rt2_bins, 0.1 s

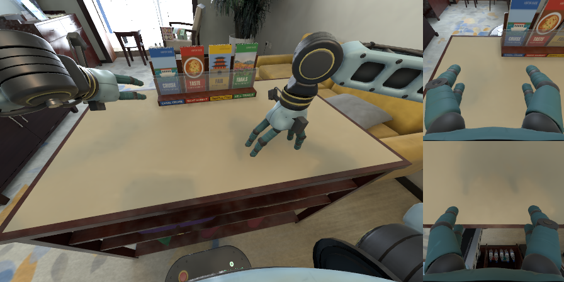R 357 -240 893, 0 0 -100, 0 -100 0, 112, tips 18 -66 131, 19 66 131, -19 66 131, -19 -66 131. L 540 170 999, 83 -1 -56, -1 -100 0, 109, tips 19 62 131, 19 -63 131, -19 -62 131, -19 62 131. Base. Camera 131 -16 1195, 67 -13 -73, -19 -98 0

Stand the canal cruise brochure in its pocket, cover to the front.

0 128 128 128 128 128 128 0 128 128 128 128 128 128 128 128 128 128 128 128 113 138 123 128 137 128 7 128 128 128 128 128 128 128 128 128 128 128 128 128 128 128
